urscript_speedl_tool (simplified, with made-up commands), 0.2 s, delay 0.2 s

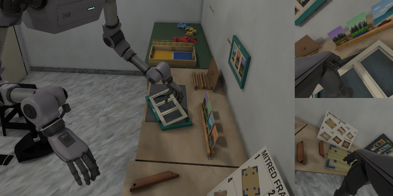R -204 577 530, 0 100 0, 86 0 -52, 96, tips 15 -12 123, 26 105 124, 5 106 125, -16 106 122, -40 102 103. L 152 791 1233, -18 98 -5, -95 -19 -26, 61, tips 15 -9 124, 24 -85 125, 5 -84 125, -14 -85 122, -36 -84 109. Base. Camera 849, 0 53 85, 100 0 0

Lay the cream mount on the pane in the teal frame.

right: speedl(in_tool([0.000, 0.000, 0.000, 0.00, 0.00, 0.00]), a=5)
right: rq_move(0)
right: set_thumb([0.000, 0.000, 0.000])
right: set_index([0.000, 0.000, 0.000])
right: set_middle([0.000, 0.000, 0.000])
right: set_ring([0.000, 0.000, 0.000])
right: set_little([0.000, 0.000, 0.000])
left: speedl(in_tool([0.002, -0.008, 0.011, 0.17, 0.00, 0.01]), a=5)
left: rq_move(94)
left: set_thumb([0.000, 0.000, 0.000])
left: set_index([0.000, 0.000, 0.000])
left: set_middle([0.000, 0.000, 0.000])
left: set_ring([0.000, 0.000, 0.000])
left: set_little([0.000, 0.000, 0.000])
set_base([0.000, 0.000, 0.00])
